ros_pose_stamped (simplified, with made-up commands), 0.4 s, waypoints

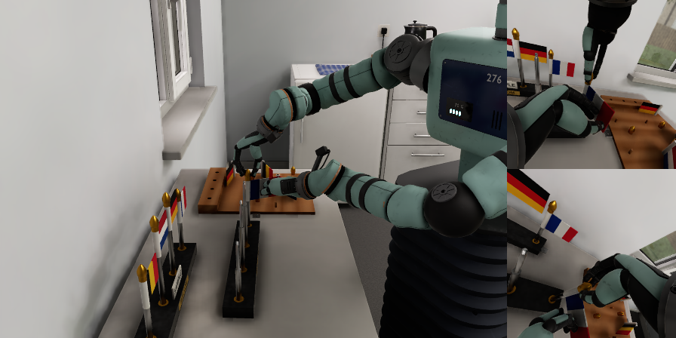R 456 -319 166, 0 0 -100, 64 -77 0, 14, tips 12 26 104, 21 53 105, 5 53 105. L 391 -300 116, -20 -83 -53, -97 23 1, 13, tips 13 -26 105, 18 -52 105, 4 -52 105. Base. Camera 841 601 589, -37 -85 -38, -92 40 -1
right_pose: {position: {x: 0.4558, y: -0.3191, z: 0.1662}, orientation: {x: -0.940, y: -0.340, z: 0.001, w: 0.001}}
right_gripper: {position: 0.0140}
right_thumb: {thumb_x: 0.0121, thumb_y: 0.0262, thumb_z: 0.1042}
right_index: {index_x: 0.0207, index_y: 0.0527, index_z: 0.1047}
right_middle: {middle_x: 0.0053, middle_y: 0.0529, middle_z: 0.1055}
left_pose: {position: {x: 0.3915, y: -0.3005, z: 0.1156}, orientation: {x: 0.543, y: -0.685, z: 0.300, w: 0.382}}
left_gripper: {position: 0.0128}
left_thumb: {thumb_x: 0.0129, thumb_y: -0.0264, thumb_z: 0.1045}
left_index: {index_x: 0.0177, index_y: -0.0517, index_z: 0.1048}
left_middle: {middle_x: 0.0035, middle_y: -0.0519, middle_z: 0.1052}
base: {forward: 0.0000, left: 0.0000, turn_left: 0.000}

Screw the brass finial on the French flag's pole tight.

right_pose: {position: {x: 0.4517, y: -0.3203, z: 0.1672}, orientation: {x: -0.760, y: -0.650, z: 0.004, w: 0.003}}
right_gripper: {position: 0.0254}
right_thumb: {thumb_x: 0.0128, thumb_y: 0.0205, thumb_z: 0.1042}
right_index: {index_x: 0.0197, index_y: 0.0576, index_z: 0.1047}
right_middle: {middle_x: 0.0053, middle_y: 0.0589, middle_z: 0.1045}
left_pose: {position: {x: 0.3911, y: -0.3004, z: 0.1157}, orientation: {x: 0.543, y: -0.685, z: 0.300, w: 0.382}}
left_gripper: {position: 0.0130}
left_thumb: {thumb_x: 0.0128, thumb_y: -0.0269, thumb_z: 0.1046}
left_index: {index_x: 0.0177, index_y: -0.0521, index_z: 0.1046}
left_middle: {middle_x: 0.0035, middle_y: -0.0521, middle_z: 0.1053}
